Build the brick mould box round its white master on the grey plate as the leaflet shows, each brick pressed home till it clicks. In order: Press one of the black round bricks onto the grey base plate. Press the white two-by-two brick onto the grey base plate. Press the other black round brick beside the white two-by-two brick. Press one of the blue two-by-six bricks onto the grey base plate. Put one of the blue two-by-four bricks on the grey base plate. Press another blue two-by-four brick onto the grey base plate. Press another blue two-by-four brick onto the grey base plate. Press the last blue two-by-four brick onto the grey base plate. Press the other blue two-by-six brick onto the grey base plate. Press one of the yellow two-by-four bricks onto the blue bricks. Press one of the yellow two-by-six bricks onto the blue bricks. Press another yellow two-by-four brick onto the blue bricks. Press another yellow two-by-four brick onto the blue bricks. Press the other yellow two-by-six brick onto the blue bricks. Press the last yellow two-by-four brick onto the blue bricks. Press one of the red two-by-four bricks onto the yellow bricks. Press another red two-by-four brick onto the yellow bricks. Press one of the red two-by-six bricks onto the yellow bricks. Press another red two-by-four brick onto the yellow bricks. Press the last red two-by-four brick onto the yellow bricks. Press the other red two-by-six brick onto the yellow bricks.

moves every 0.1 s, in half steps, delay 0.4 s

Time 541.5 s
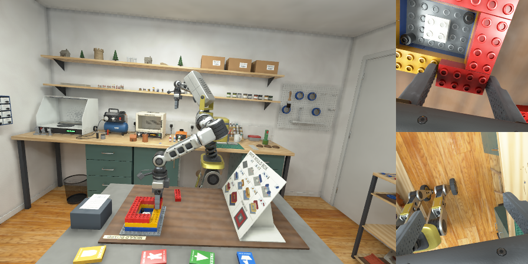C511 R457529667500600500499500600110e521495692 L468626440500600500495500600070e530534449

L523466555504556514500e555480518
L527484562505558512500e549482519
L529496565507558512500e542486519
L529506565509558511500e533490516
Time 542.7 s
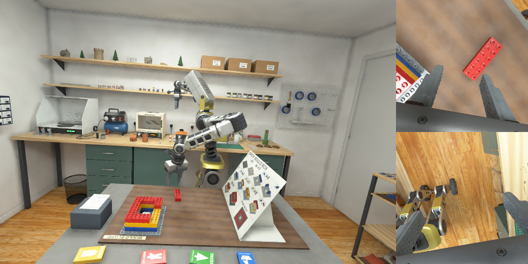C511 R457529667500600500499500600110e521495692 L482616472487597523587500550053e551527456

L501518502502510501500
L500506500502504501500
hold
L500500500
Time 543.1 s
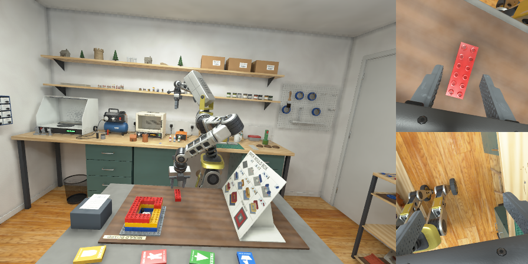C511 R457529667500600500499500600110e521495692 L486626480493594533598500520053e545530453

hold
L500502500
L500516500e497510497
L500530500
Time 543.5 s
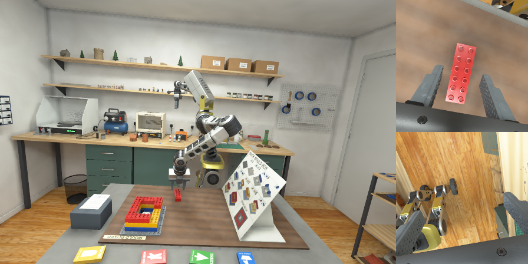C511 R457529667500600500499500600110e521495692 L486628480494594534599500517053e544530453

L500534500
L500532500
L500524500
L502514499498498499500
L500506500
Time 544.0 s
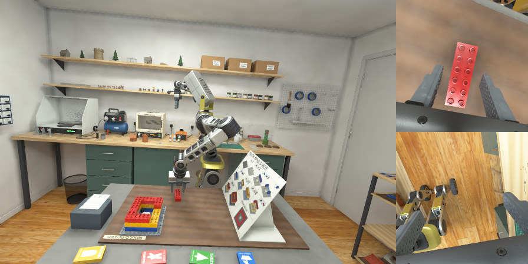C511 R457529667500600500499500600110e521495692 L486633480494594534598500517053e541533451

L500502500500500500500
L500500500
L500500500500500500460
L500500500500500500460
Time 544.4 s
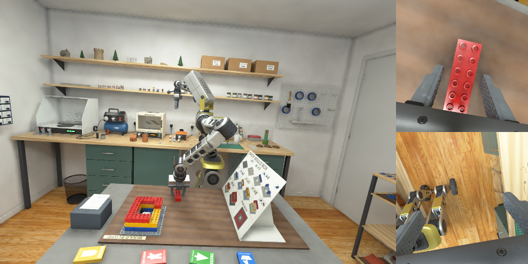C511 R457529667500600500499500600110e521495692 L486637480494594533598500518053e539534451

L500500500500500500460
L500500500500500500490
L500500500500500500490
L500500500500500500490
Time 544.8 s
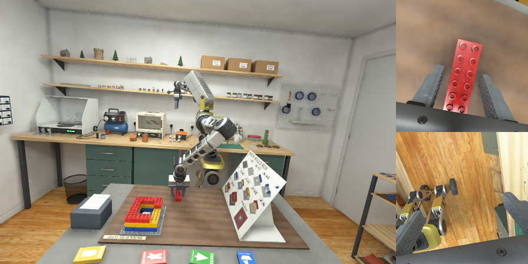C511 R457529667500600500499500600110e521495692 L486637480494594534598500518031e539534451

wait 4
L500476500
L499448498
L497424489500502500500
L491410472e552484522
L482418440501504498500
L474436411500506500500
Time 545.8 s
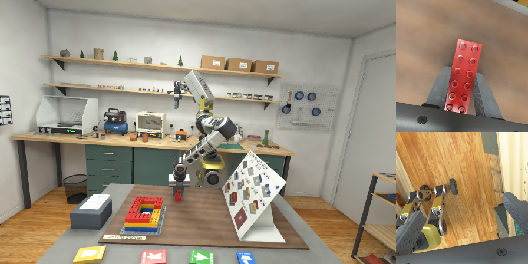C511 R457529667500600500499500600110e521495692 L486633480494594533598500518031e542531452

L466456390502508501500
L462470380500506500500
L463478377500506500500
L464484375498508499500
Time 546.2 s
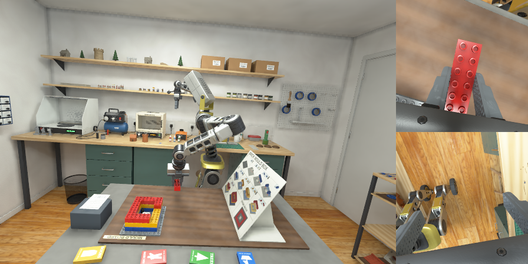C511 R457529667500600500499500600110e521495692 L483615470495594533599500515031e549530455

L463498379498506499500
L466514388498506499500
L475538415
L486554450498504499500
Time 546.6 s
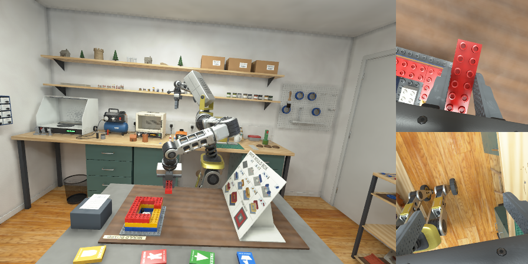C511 R457529667500600500499500600110e521495692 L475608443496594535599500510031e538534450

L495546476
L498526491
L501512498
hold
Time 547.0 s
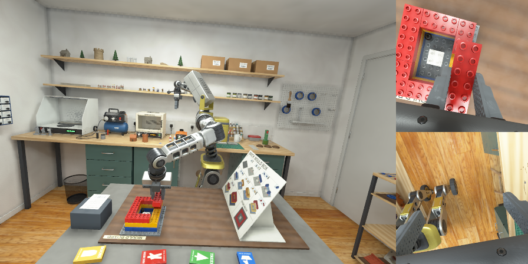C511 R457529667500600500499500600110e521495692 L469613422498594535600500506031e521541448

hold
hold
L502504499501500498500
L502510499502500494500
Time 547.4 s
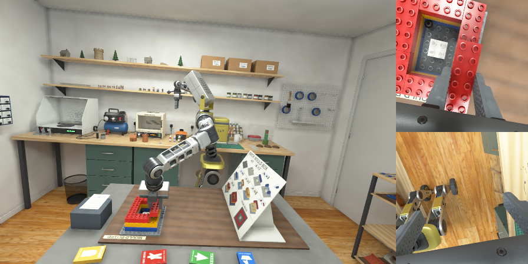C511 R457529667500600500499500600110e521495692 L469618420498594534600500505031e519542448

L500516500
L500520500
L500520500
L499518502
L498512501
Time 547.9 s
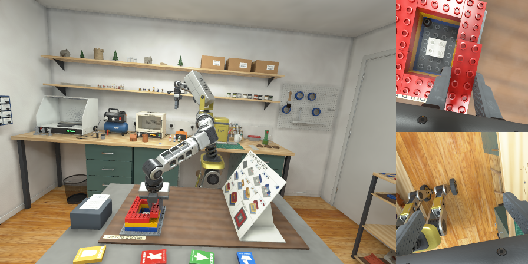C511 R457529667500600500499500600110e521495692 L469620420501594535600497505031e517543448

L498508501
L500508500
L500510500
L500516500
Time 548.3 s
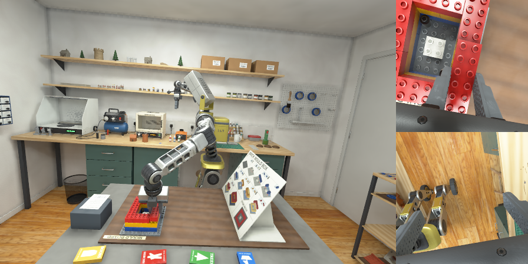C511 R457529667500600500499500600110e521495692 L469624420501594535600497505031e515544448

L501522498498500499500
L501530498
L501536498
L501534498
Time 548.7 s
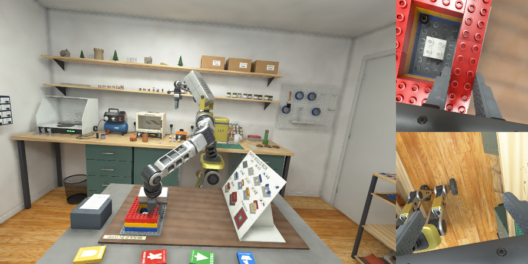C511 R457529667500600500499500600110e521495692 L468625421500594535600498505031e515545448

L501532498497500497500
hold
hold
hold
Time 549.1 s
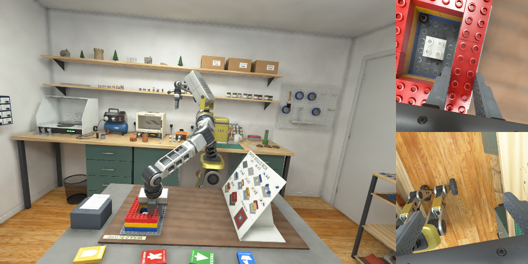C511 R458529668500600500499500600110e521495692 L468626421499594535600499505031e514545448

L501534498
hold
L501536498
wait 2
L501522498
L500510500499500496500
L500504500
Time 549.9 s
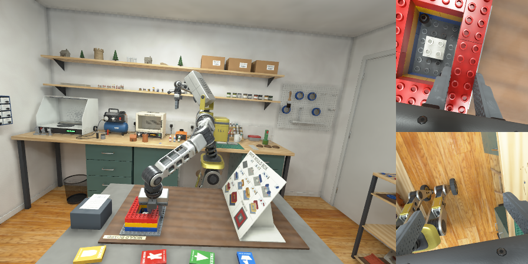C511 R458529668500600500499500600110e521495692 L468626421499594535600499505031e514545448

L500502500501500498510
L500502500501500498507
hold
hold
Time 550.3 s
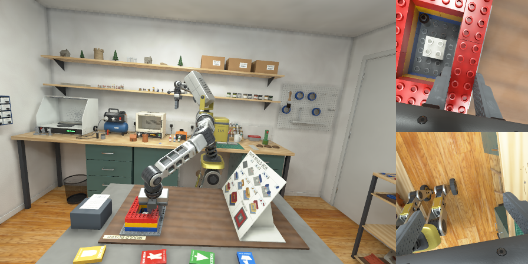C511 R457529667500600500499500600110e521496692 L468626421500594535600498505031e515545448

hold
L500500500
hold
hold
L500474500
